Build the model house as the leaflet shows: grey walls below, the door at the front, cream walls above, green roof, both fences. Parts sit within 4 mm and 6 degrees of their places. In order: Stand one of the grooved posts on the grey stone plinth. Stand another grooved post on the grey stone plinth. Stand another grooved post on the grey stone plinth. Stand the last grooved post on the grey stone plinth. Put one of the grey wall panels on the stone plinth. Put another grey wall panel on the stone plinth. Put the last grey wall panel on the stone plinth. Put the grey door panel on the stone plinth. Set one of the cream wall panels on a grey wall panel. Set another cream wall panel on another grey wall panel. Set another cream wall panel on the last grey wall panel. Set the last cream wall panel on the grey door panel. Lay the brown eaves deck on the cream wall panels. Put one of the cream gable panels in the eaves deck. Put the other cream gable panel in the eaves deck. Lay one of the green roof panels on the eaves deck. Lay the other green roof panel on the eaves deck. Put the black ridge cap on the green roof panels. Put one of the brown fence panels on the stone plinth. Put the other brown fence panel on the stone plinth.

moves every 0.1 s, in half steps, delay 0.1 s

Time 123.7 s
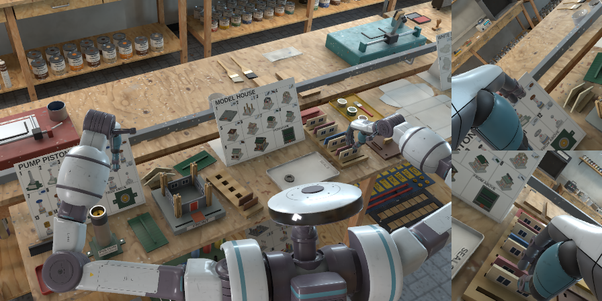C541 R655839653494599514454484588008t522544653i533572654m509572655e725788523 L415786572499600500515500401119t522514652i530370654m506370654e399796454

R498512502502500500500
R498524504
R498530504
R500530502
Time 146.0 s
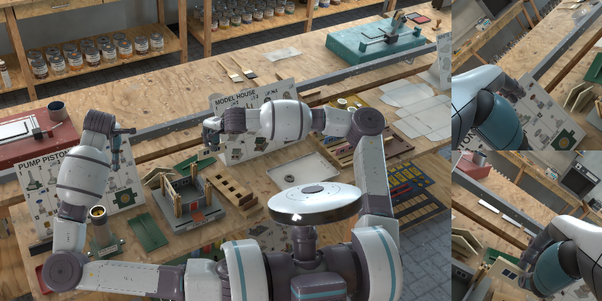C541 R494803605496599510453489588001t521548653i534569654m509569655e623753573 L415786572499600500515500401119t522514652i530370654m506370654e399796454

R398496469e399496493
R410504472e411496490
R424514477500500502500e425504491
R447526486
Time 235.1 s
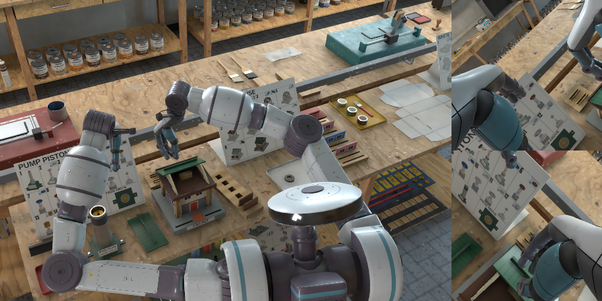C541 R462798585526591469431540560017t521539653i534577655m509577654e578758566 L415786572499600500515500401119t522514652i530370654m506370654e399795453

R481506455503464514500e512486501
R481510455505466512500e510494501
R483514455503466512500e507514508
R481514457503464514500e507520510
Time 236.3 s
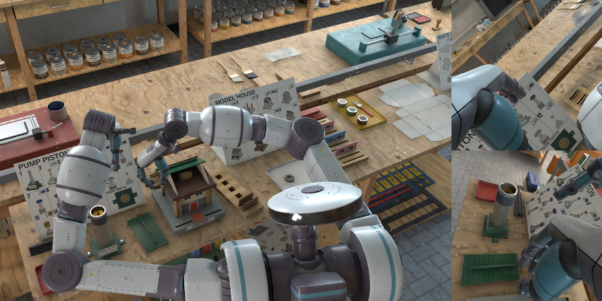C541 R450810558515599496402515491017t521539653i534577655m509577654e579763568 L415787572499600500515500401119t522514652i530370654m506370654e399795454

R483544459503464510500e486548505
R481554459501464510500e482558505
R481564459501464510500e480564503
R483582459501466510500e482570503
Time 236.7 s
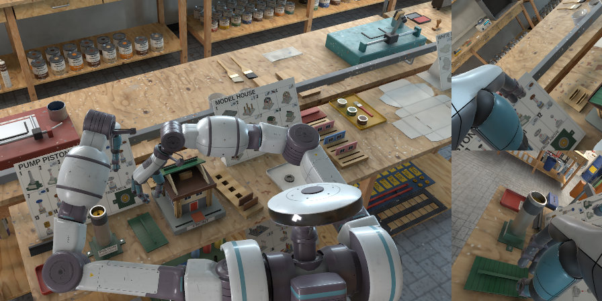C541 R445820549509600501407509465017t521539653i534577655m509577654e575775569 L415786572499600500515500401119t522514652i530370654m506370654e399795454

R485590463503470508500
R488588475502478506500
R493578484500488504500
R498566494500494502500e500538500
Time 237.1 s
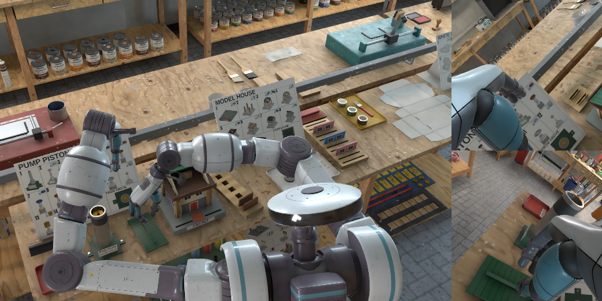C541 R442838542503600504415505447017t521539653i534577655m509577654e572789569 L415786572499600500515500401119t522514652i530370654m506370654e399796454

R500548498e496522498
R500528500e500512500
R500516500
hold
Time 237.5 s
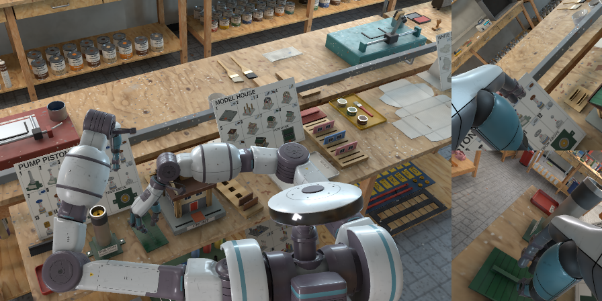C541 R442848542503600504416504446017t521539653i534577655m509577654e572792569 L416787572499600500515500401119t522514652i530370654m506370654e399796454

R500500500
hold
hold
R502510500
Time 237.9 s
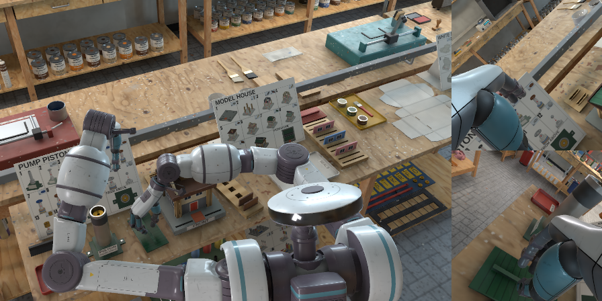C541 R442848542503600504416504446017t521539653i534577655m509577654e572792569 L415786572499600500515500401119t522514652i530370654m506370654e399796454

R502524500
R502530500
R500528500
R500522500
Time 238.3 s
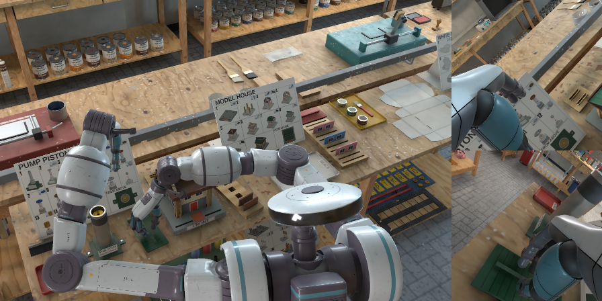C541 R442852542503600504416504446017t521539653i534577655m509577654e572796569 L415787572499600500515500401119t522514652i530370654m506370654e399796454

R500514500
hold
R500502500
hold
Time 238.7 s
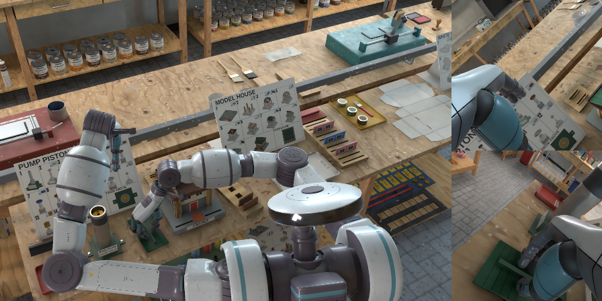C541 R442855542503600504416504446017t521539653i534577655m509577654e572797569 L416786572499600500515500401119t522514652i530370654m506370654e399796454

hold
Rt500504500i500495500m500497500
Rt500505500i500494500m500496500
Rt500505500i500494499m500495500
R500502500500500498500t500505500i499493499m500495500
Rt500504500i499494500m500495500
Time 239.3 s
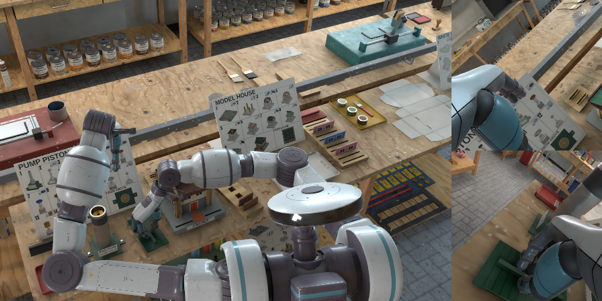C541 R442855542503600503416505446007t521545653i534571655m509572654e572797569 L415786572499600500515500401119t522514652i530370654m506370654e399796454

Rt500499500i499500500m500495500
Rt501503499i500499499m500499500
Rt501509497i499497498m499498498
Rt502514496i499494498m499497498
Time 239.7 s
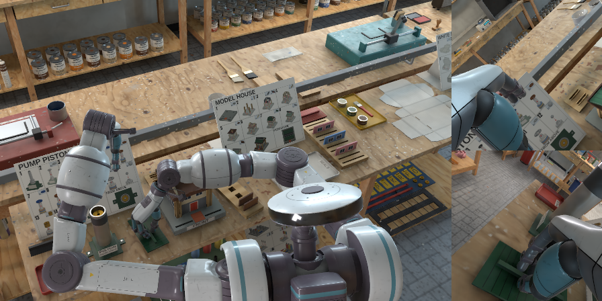C541 R442855542504600504416505446004t521546653i533570654m509570654e572797569 L416786572499600500515500401119t522514652i530370654m506370654e399796454

Rt501514495i499494498m499495497
Rt501513496
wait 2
R500496500i499494498
R500492500
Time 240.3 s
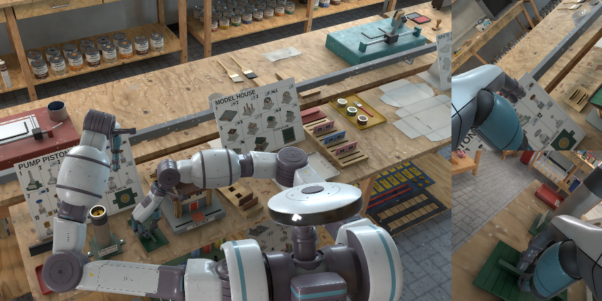C541 R442855542504600503416505446003t521546653i534569654m509570654e572797569 L415786572499600500515500401119t522514652i530370654m506370654e399796454

R500484500
R500478500e500482500
R500462500e500472500
R502448500e504468502
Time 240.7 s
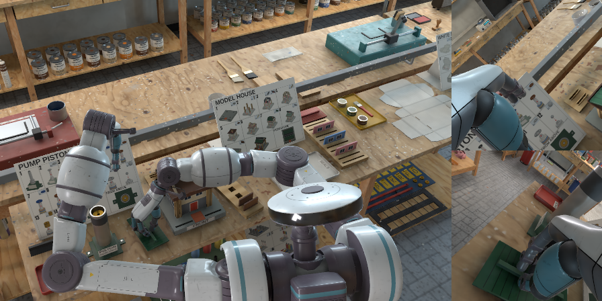C541 R442851542504600504416505446003t521546653i534569654m509570654e572793569 L415786572499600500515500401119t522514652i530370654m506370654e399795454

R502430500500502500500e506462502
R502416504500504502500e506454502
R506400504500506502500e510444501
R510392505500510502500e514416499
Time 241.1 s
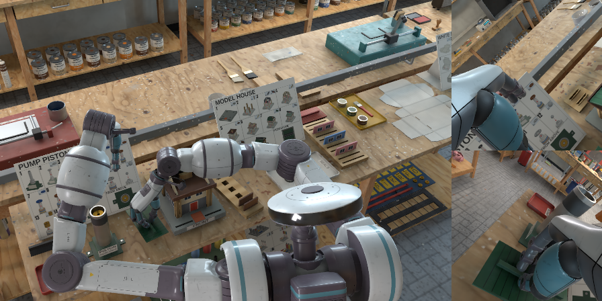C541 R443835542503600504415504448003t521546653i534569654m509570654e574784569 L415786572499600500515500401119t522514652i530370654m506370654e399796454

R513388507500514504500e526394496
R517390511500520506500e536400498
R523400516501528508500
R527410520503534510500
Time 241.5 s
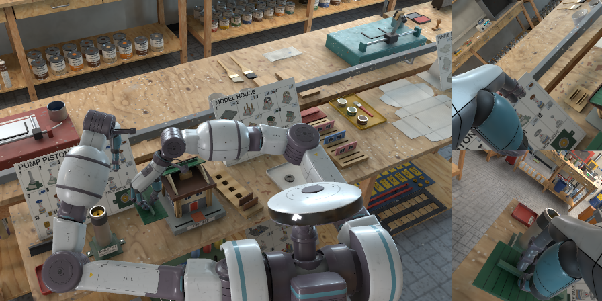C541 R446812544500600504409501459003t521546653i534569654m509570654e581763569 L415787572499600500515500401119t522514652i530370654m506370654e399796454

R530430522503536510500
R529448520503536510500
R529466520503536512500e558452500
R529476520503536512500e556456498
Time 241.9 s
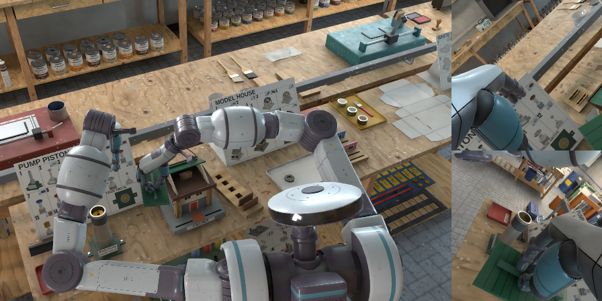C541 R451798549493600507401495484003t521546653i534569654m509570654e594751569 L416786572499600500515500401119t522514652i530370654m506370654e399796454

R529488520503536512500e552452492
R527494520503538512500
R529500520503538512500
R529504518505536512500
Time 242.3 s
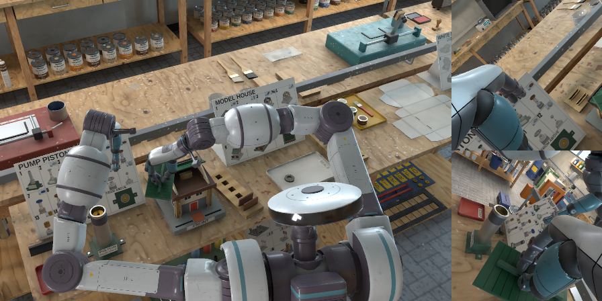C541 R457795553487598512402485511003t521546653i534569654m509570654e604741567 L416787572499600500515500401119t522514652i530370654m506370654e399796454

R527508520505536512500
R527512520505536512500e522494500
R527512520505536514500e519506507
R527514520505536514500e510504503
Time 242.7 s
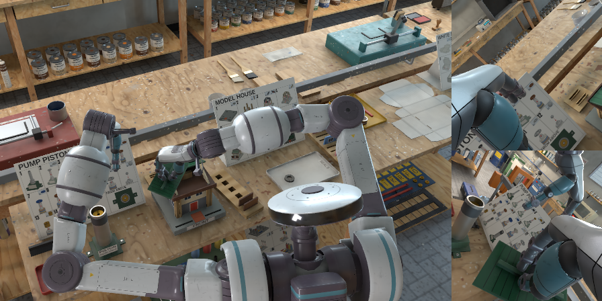C541 R463797558481596519410476536003t521546653i534569654m509570654e609738566 L415786572499600500515500401119t522514652i530370654m506370654e399796454

R527514520505536512500e506498500
R529516518505536512500
R527514518505536512500
R527516518505538512500
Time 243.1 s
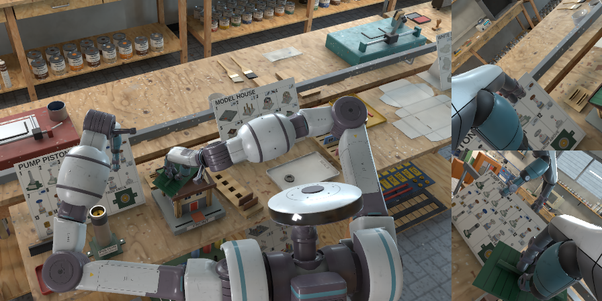C541 R469800562477594527425466557003t521546653i534569654m509570654e611739567 L415786572499600500515500401119t522514652i530370654m506370654e399796454

R527520520507538512500e482500497
R525522520507536512500e480500497
R523520516507532510500e478504500
R521520515505528510500e476508500
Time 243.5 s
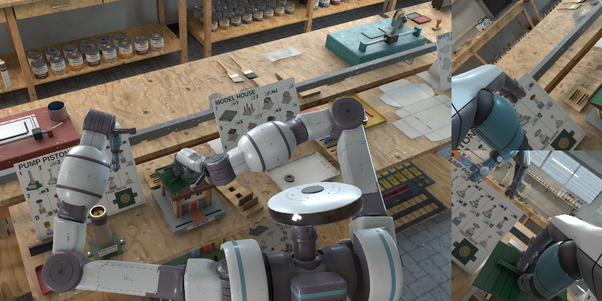C541 R475803567476590536446457572003t521546653i534569654m509570654e608740567 L415786572499600500515500401119t522514652i530370654m506370654e399796454

R517526511504524506500e474508500
R513528507504518504500e476512502
R506522504502510502500e484508501
R502518502
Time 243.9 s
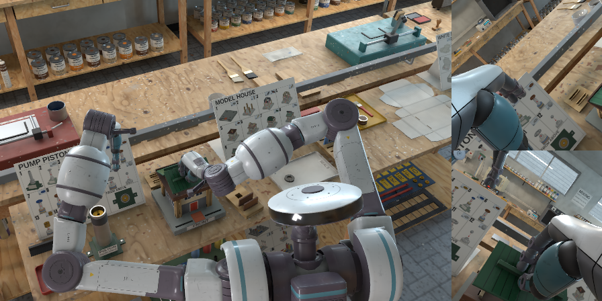C541 R478808569477588542460452578003t521546653i534569654m509570654e604742567 L415787572499600500515500401119t522514652i530370654m506370654e399796454

hold
hold
hold
R496504500500502498500
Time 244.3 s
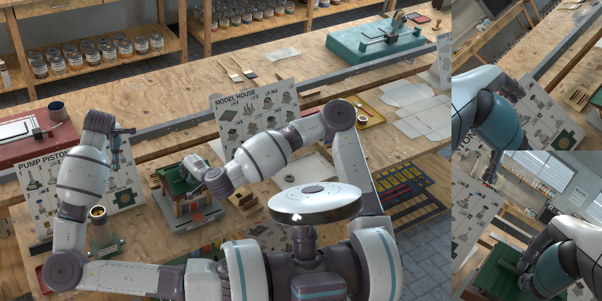C541 R478809569477588543460452578003t521546653i534569654m509570654e604743568 L415786572499600500515500401119t522514652i530370654m506370654e399796454

R492510501
R494512500500502498500
R498512502
R500510500
